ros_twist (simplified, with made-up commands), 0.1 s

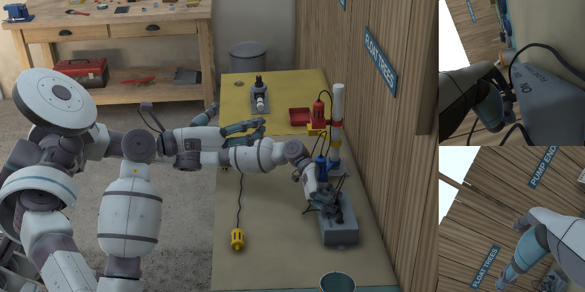R 661 -255 584, 70 72 4, 72 -69 -6, 119, tips 21 -14 152, 30 130 154, 6 130 155. L 1004 -31 86, 80 -49 -36, 50 86 -8, 1, tips 19 -44 130, 26 -75 136, 9 -55 79. Base. Camera 598 -1403 1211, 1 85 -53, 100 -6 -7

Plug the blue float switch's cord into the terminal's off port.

right_twist: {linear: {x: 0.060, y: 0.007, z: -0.016}, angular: {x: 0.00, y: 0.03, z: 0.00}}
right_gripper: {position: 0.119}
right_thumb: {thumb_x: 0.000, thumb_y: 0.000, thumb_z: 0.000}
right_index: {index_x: 0.000, index_y: 0.000, index_z: 0.000}
right_middle: {middle_x: 0.000, middle_y: 0.000, middle_z: 0.000}
left_twist: {linear: {x: 0.003, y: -0.005, z: -0.015}, angular: {x: 0.00, y: 0.00, z: 0.00}}
left_gripper: {position: 0.000}
left_thumb: {thumb_x: 0.000, thumb_y: 0.000, thumb_z: 0.000}
left_index: {index_x: 0.000, index_y: 0.000, index_z: 0.000}
left_middle: {middle_x: 0.000, middle_y: 0.000, middle_z: 0.000}
cmd_vel: {linear: {x: 0.000, y: 0.000}, angular: {z: 0.00}}
